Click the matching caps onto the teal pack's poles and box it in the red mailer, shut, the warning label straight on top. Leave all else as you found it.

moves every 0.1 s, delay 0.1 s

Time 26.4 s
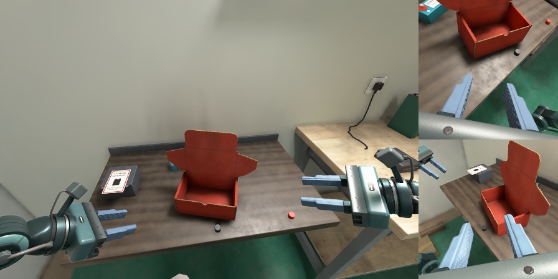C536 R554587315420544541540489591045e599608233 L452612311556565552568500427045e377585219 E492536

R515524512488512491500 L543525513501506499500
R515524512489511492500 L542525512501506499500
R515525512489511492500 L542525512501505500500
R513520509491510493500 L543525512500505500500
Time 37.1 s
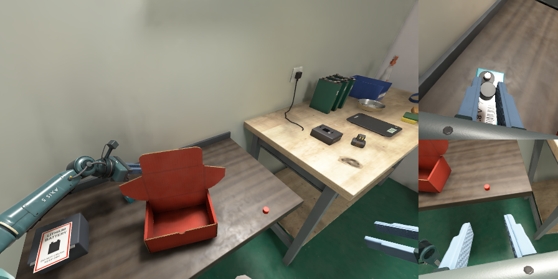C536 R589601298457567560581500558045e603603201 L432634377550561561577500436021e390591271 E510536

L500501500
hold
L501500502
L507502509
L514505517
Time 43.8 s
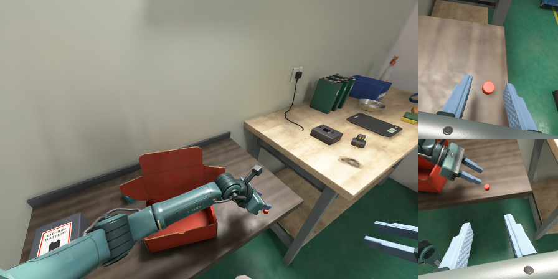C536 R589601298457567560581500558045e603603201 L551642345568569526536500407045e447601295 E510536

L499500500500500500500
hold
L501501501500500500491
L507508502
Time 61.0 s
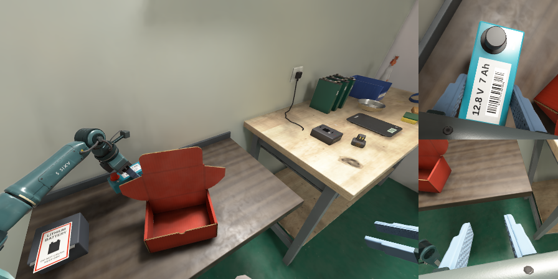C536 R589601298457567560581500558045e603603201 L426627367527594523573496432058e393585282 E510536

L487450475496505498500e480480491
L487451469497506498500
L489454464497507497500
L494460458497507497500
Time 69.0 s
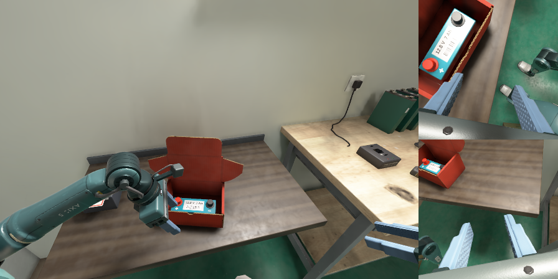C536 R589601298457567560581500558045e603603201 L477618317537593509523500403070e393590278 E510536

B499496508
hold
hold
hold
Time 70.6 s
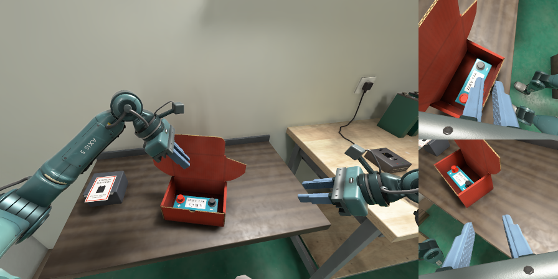C536 R560601327437566542555500583040e606602237 L485588343555583504511498401009e405582296 E510536

R460499538501484500500e477492554 L517471541501505493500
R461499538500484501500e474489553 L518477544501506493500
R461499538500485501500 L518485545501507493500
R461500538500486501500 L518504540501508493500
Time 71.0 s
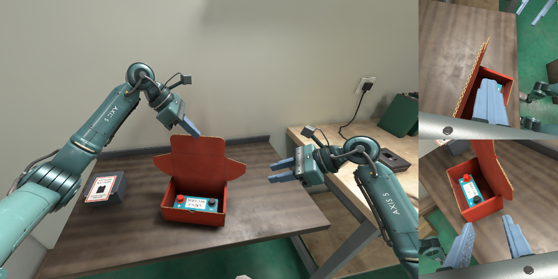C536 R543601343429565526534500594040e597599260 L493577361563578499502498400000e418575308 E510536

R461501538501487500500 L517521532502509493500
R461501539501487500500 L511530518502507495500
R464501537500489500500 L506529505501504497500
R477501523500493500500 L502519499500502499500
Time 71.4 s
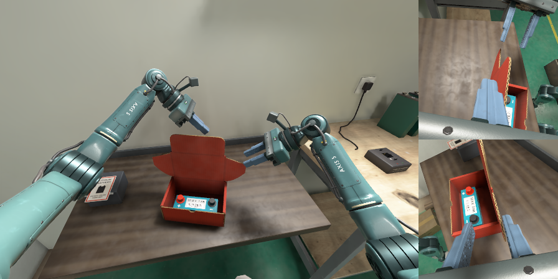C536 R527601359425565511515500599040e584590280 L499585372569572493490500401000e429571313 E510536

hold
R500500500
hold
R498501501500500500486
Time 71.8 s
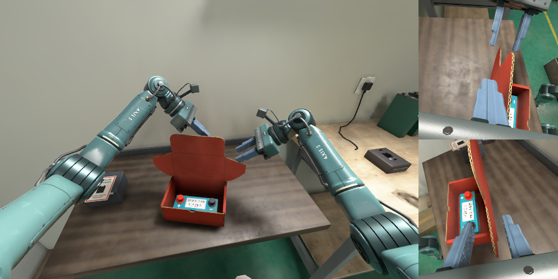C536 R523601362424565508511500599040e578584286 L499588371569572492489500401000e429573312 E510536

R491507500
R484513499
R481516500500501500500
R481516502
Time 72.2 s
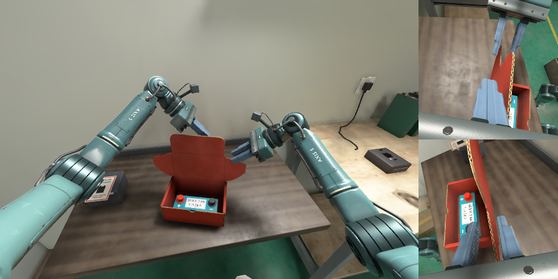C536 R519605362424565508511500599026e576585286 L499588371569572492489500401000e430573312 E510536

R480517503e484505500
R482515503
R489509501
hold
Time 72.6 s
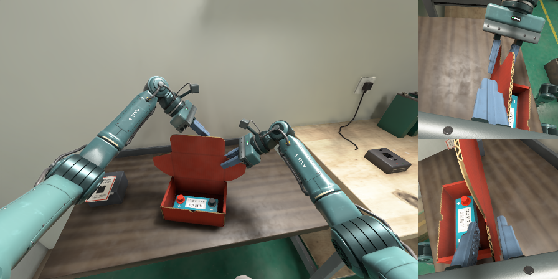C536 R511612363424565509512500599026e570587286 L499588371569572492489500401000e430573312 E510536

hold
R500500500500500500474
hold
R500500500
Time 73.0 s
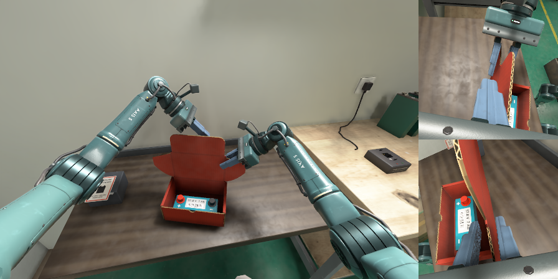C536 R510612363424565509512500599018e570587286 L499588371569572492489500401000e430573312 E510536

hold
hold
hold
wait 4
L499497488
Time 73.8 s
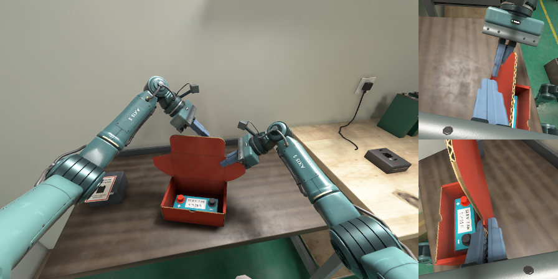C536 R510612363424565509512500599003e570587286 L499588371569572492489500401000e430573312 E510536

L498495476
L496498470500499498500
L497503471500497497500e481523482
L497508473500494497500
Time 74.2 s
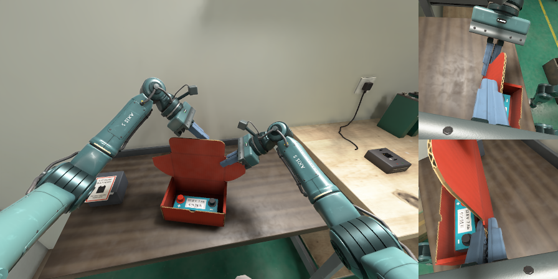C536 R510612363424565509511500599003e570588286 L499587363570571493490500401000e424578308 E510536

L498512474499491497500
L498518477499490497500
L499522480499489498500
L499526485499488498500
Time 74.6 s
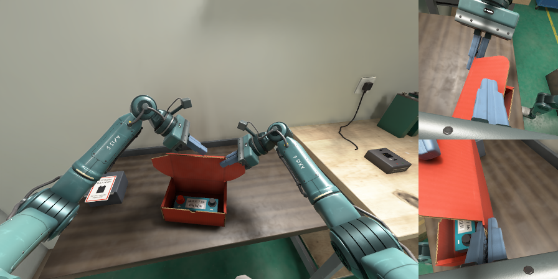C536 R510612363424565509511499599003e570588286 L497592354573568503502501400000e415588299 E510536

L500529491499487498500
L501531497500487497500
L501530502500487497500
L500520503500492499500
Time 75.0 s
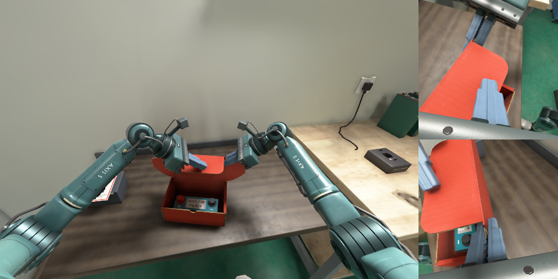C536 R510612363424565509511499599003e570588286 L497603349574565516521501402000e410595288 E510536

hold
hold
hold
R501500501499501500540 L494485499499505502540e500494508
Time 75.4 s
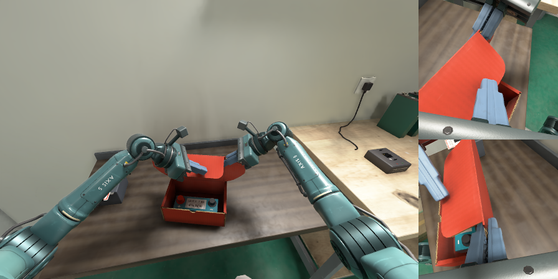C536 R510612363424565509511499599003e570588286 L497607350574563522528501404000e409598285 E510536

R501500501499501500540 L486467499499509503540
R501500500499500500540 L476458507500507502540
R502498500500500500540 L469460517501502500540
R512489499500500500540 L468467530505497498540
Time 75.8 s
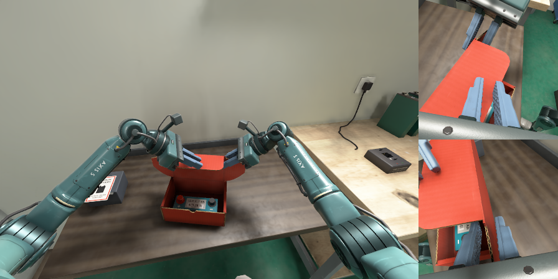C536 R511612363424565509512500599026e570587286 L491596350574566515520501402020e407592290 E510536

R525480499501501500540 L469476540509493497540
R534474506503506500540 L467484545511491497540
R536475514506511500533 L465489545512492498538
R533481520509513500500 L463496544513493499500
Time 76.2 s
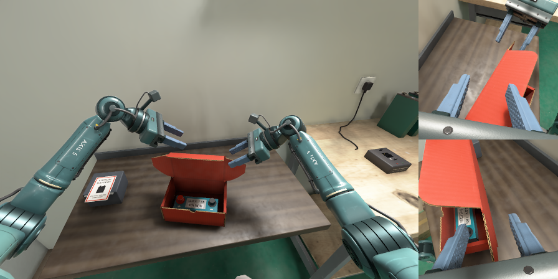C536 R520605364425564513515498599062e576586285 L478585366574561528528510404056e404586292 E510536

R528489521510514500500 L463504542512493499500
R523496520511515500500e508511488 L462516537511494499500e501505496
R522502518512515499500e505515485 L463525530510496500500e501509493
R520509515513514499500 L465535519509497501500e499511489
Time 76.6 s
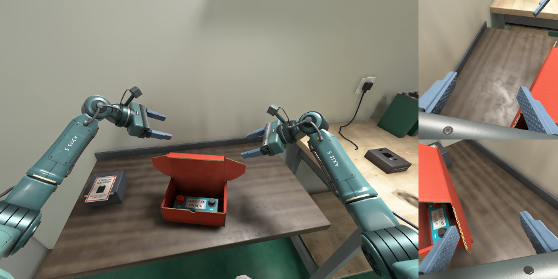C536 R532599373430561538535484592086e582588282 L461587383572553545537526411085e403586292 E510536

R519516511513513500500 L466541510508498501500e497513485
R517526504514513500500 L467544503506498501500e497515483
R515530499513513500500 L471542499505499501500
R509520497508508500500 L483526498503499500500
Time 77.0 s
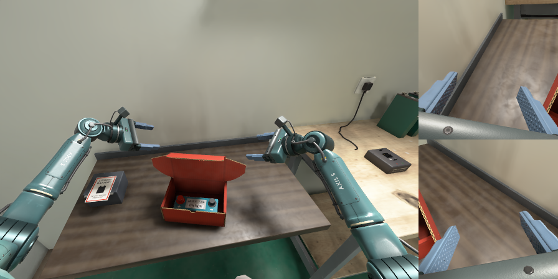C536 R541606377441552562553467578086e584598272 L447603389570548553539536415085e402591286 E510536

L494510499
hold
hold
hold
